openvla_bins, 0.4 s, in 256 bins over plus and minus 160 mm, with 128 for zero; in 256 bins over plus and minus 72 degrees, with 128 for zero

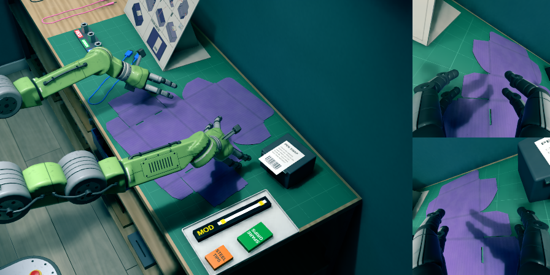R 68 13 1586, 35 -7 93, 58 80 -16, 126, tips 18 -74 147, 18 74 147, -18 74 147, -18 -74 147. L -144 -165 1766, 73 27 62, 58 22 -78, 83, tips 18 50 147, 18 -49 147, -18 -49 147, -18 50 147. Base. Camera 2033, 0 -68 -73

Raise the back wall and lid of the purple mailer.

111 134 127 128 128 128 255 128 128 128 128 128 128 128 128 128 128 128 128 122 140 122 128 128 128 169 128 128 128 128 128 128 128 127 128 128 128 128 128 128 128
